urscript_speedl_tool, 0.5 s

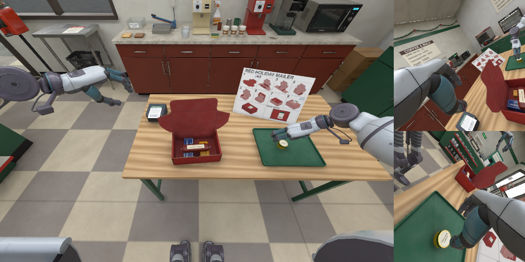R 474 613 428, -2 96 29, -100 -2 -1, 74, tips 21 11 153, 30 105 154, 5 105 155. L -291 333 438, 35 86 36, -62 51 -60, 46, tips 22 -25 153, 30 -91 154, 6 -92 154. Base. Head 0 52. Camera 714, 0 79 62, 100 0 0

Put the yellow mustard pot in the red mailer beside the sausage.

speedl(in_tool([0.001, -0.035, 0.007, -0.01, -0.01, -0.10]), a=5) # right
rq_move(98) # right
set_thumb([0.000, 0.000, 0.000]) # right
set_index([0.000, 0.000, 0.000]) # right
set_middle([0.000, 0.000, 0.000]) # right
speedl(in_tool([0.000, 0.000, 0.000, 0.00, 0.00, 0.00]), a=5) # left
rq_move(154) # left
set_thumb([0.000, 0.000, 0.000]) # left
set_index([0.000, 0.000, 0.000]) # left
set_middle([0.000, 0.000, 0.000]) # left
set_base([0.000, 0.000, 0.000])
set_head([0.00, 0.00])
